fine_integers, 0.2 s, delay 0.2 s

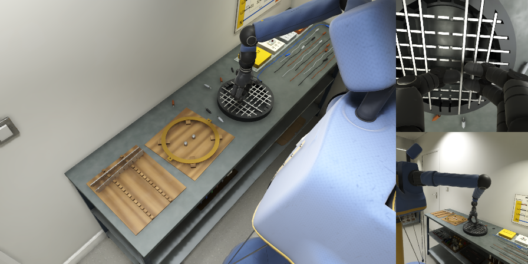R 615 -471 64, -1 0 -100, 4 100 0, 5, tips 0 -14 159, 15 13 160, -15 13 160. Camera 45 555 1233, 40 -47 -79, -76 -65 0
61527,-47128,6364,-555,-31346,20,491,0,-1446,15890,1517,1298,15992,-1517,1293,16006

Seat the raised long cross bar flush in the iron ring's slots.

61420,-47103,5864,-555,-31401,-116,521,0,-1464,15883,1517,1326,15988,-1517,1322,16001
